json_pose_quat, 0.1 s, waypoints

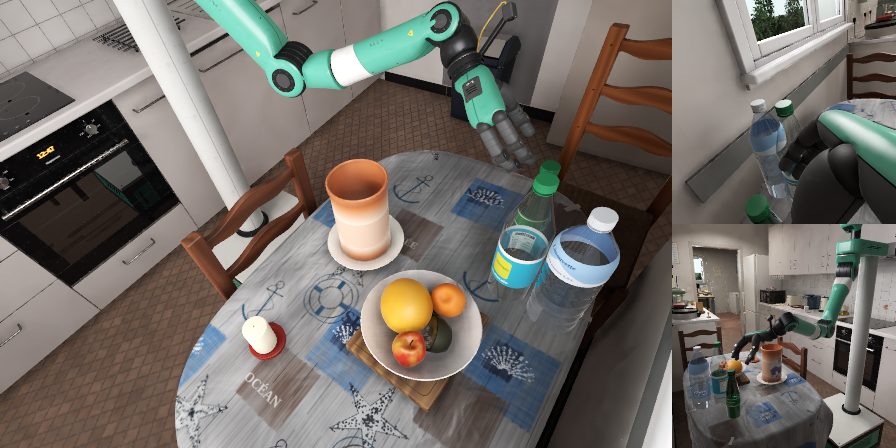R 855 133 269, 66 20 -73, 30 -95 1, 69, tips 21 9 153, 30 98 155, 6 98 155. Camera 993 -478 748, -50 43 -75, 76 63 -15
{"arm": {"position": [0.855, 0.133, 0.269], "rotation": [0.054, -0.918, -0.143, -0.365], "gripper": 0.069, "thumb": [0.021, 0.009, 0.153], "index": [0.030, 0.098, 0.155], "middle": [0.006, 0.098, 0.155]}}

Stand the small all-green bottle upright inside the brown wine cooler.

{"arm": {"position": [0.865, 0.140, 0.269], "rotation": [0.056, -0.917, -0.146, -0.368], "gripper": 0.056, "thumb": [0.021, 0.017, 0.153], "index": [0.030, 0.092, 0.154], "middle": [0.006, 0.094, 0.154]}}
